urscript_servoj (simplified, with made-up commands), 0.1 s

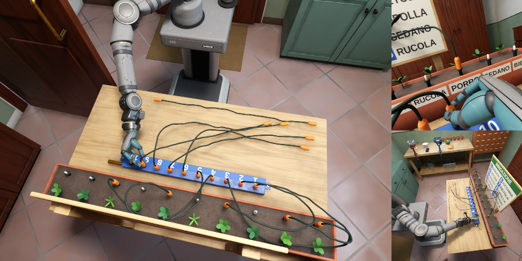R joints 47 89 62 70 -33 -8 27, 724 -23 69, 52 72 -46, 82 -57 5, 3, tips 13 29 105, 13 50 107, 6 38 52. Torso joints 577. Base. Camera 930 255 892, -40 -12 -91, -21 98 -4
servoj([0.8177, 1.5458, 1.0787, 1.2272, -0.5722, -0.1416, 0.4757])
rq_move(247)
set_thumb([0.013, 0.029, 0.105])
set_index([0.013, 0.050, 0.107])
set_middle([0.006, 0.038, 0.052])
set_torso([0.577])
set_base([0.000, 0.000, 0.0000])

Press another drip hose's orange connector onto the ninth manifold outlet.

servoj([0.8169, 1.5507, 1.0805, 1.2241, -0.5751, -0.1406, 0.4746])
rq_move(255)
set_thumb([0.015, 0.042, 0.101])
set_index([0.015, 0.037, 0.102])
